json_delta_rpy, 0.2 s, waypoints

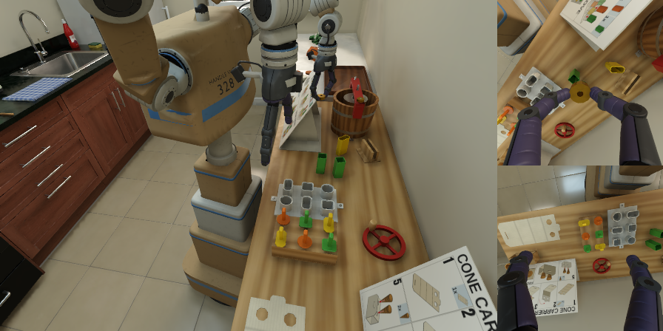R 342 -301 453, 0 0 -100, 0 100 0, 126, tips 0 -74 146, 0 74 147. L 346 193 311, 0 -1 -100, 56 83 0, 23, tips 0 20 146, 0 -19 146. Base. Camera 480 -727 760, -34 68 -65, 92 39 -6

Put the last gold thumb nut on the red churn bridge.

{"right": {"position": {"x": 0.0, "y": 0.5, "z": 0.3}, "index": {"index_x": 0.0, "index_y": -0.1, "index_z": 0.0}}, "left": {"position": {"x": 5.8, "y": 44.2, "z": 3.8}, "rotation": {"roll": 0.0, "pitch": 0.0, "yaw": 21.0}, "grip": 0.07, "thumb": {"thumb_x": 0.0, "thumb_y": -15.0, "thumb_z": -5.0}, "index": {"index_x": 0.0, "index_y": 22.4, "index_z": -8.8}}}
